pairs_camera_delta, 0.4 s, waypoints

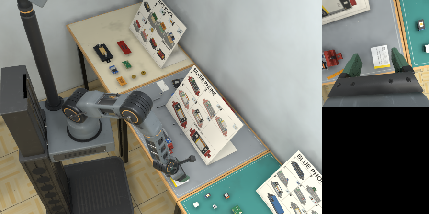R 95 303 1652, 44 32 84, 43 74 -51, 76. Base. Camera 1560, 6 -60 -80

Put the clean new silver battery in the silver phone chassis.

position x=+2 y=+11 z=+6 rotation rx=+0.5 ry=+0.3 rz=-1.8 | base forward=+0 left=+0 turn_left=+0.0
